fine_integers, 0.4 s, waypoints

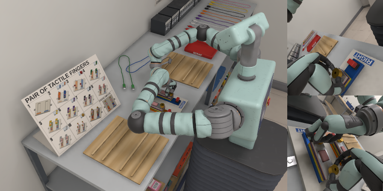R 474 -46 905, 0 -1 -100, -44 90 -1, 9, tips 13 23 90, 17 54 91, 6 37 57. L 392 -49 905, 0 0 -100, 16 99 0, 9, tips 15 -24 90, 15 -54 92, 6 -37 58. Base. Camera 11 926 1847, 36 -64 -68, -87 -50 1
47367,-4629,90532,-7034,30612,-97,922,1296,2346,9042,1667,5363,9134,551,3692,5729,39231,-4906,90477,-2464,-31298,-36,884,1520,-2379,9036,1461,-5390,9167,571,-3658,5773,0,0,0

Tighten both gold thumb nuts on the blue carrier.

47341,-4680,90553,-2340,31301,57,0,1646,4102,8206,1818,3667,8109,552,3694,5376,39159,-5120,90493,-7474,-30471,-32,0,1477,-3480,8528,1663,-4270,8562,572,-3658,5412,-5,21,2
